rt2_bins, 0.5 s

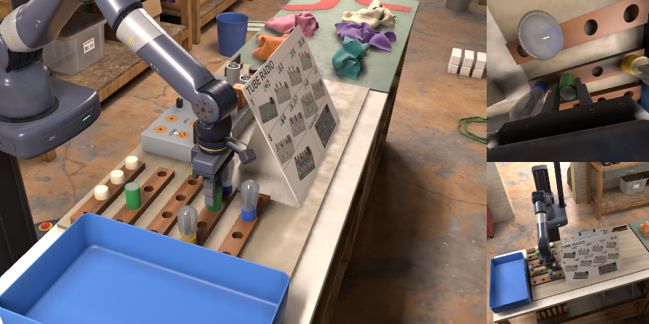R 636 -33 64, 0 1 -100, 12 -99 -1, 31. Base. Camera 1073 -789 750, -36 74 -57, 89 46 4

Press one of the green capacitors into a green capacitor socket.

0 119 129 162 128 128 128 252 128 128 128
